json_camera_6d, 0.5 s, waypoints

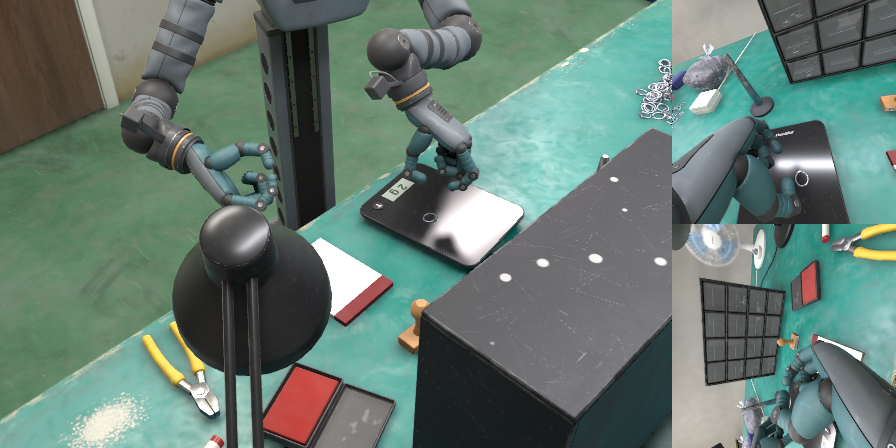R -76 -73 1027, 97 -19 -13, 17 97 -19, 0, tips 18 35 105, 19 57 106, 6 43 73, -10 40 65, -21 39 59. L 155 -54 1147, -7 88 47, -93 -23 28, 20, tips 17 -22 106, 17 -71 108, 6 -44 74, -10 -40 66, -21 -39 60. Camera 1581, -3 -75 -66
{"right": {"position": [-0.076, -0.073, 1.027], "rotation": [-0.160, -0.167, -0.973, 0.166, 0.967, -0.193], "gripper": 0.000, "thumb": [0.018, 0.035, 0.105], "index": [0.019, 0.057, 0.106], "middle": [0.006, 0.043, 0.073], "ring": [-0.010, 0.040, 0.065], "little": [-0.021, 0.039, 0.059]}, "left": {"position": [0.155, -0.054, 1.147], "rotation": [-0.358, 0.419, -0.835, -0.931, -0.228, 0.285], "gripper": 0.020, "thumb": [0.017, -0.022, 0.106], "index": [0.017, -0.071, 0.108], "middle": [0.006, -0.044, 0.074], "ring": [-0.010, -0.040, 0.066], "little": [-0.021, -0.039, 0.060]}}

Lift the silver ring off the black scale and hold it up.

{"right": {"position": [-0.064, -0.053, 1.032], "rotation": [-0.130, -0.056, -0.990, 0.225, 0.971, -0.084], "gripper": 0.004, "thumb": [0.017, 0.033, 0.106], "index": [0.017, 0.061, 0.107], "middle": [0.006, 0.043, 0.074], "ring": [-0.010, 0.040, 0.067], "little": [-0.022, 0.039, 0.060]}, "left": {"position": [0.149, -0.023, 1.168], "rotation": [-0.347, 0.462, -0.816, -0.937, -0.207, 0.282], "gripper": 0.020, "thumb": [0.017, -0.022, 0.107], "index": [0.016, -0.071, 0.108], "middle": [0.006, -0.044, 0.075], "ring": [-0.010, -0.040, 0.066], "little": [-0.021, -0.039, 0.060]}}
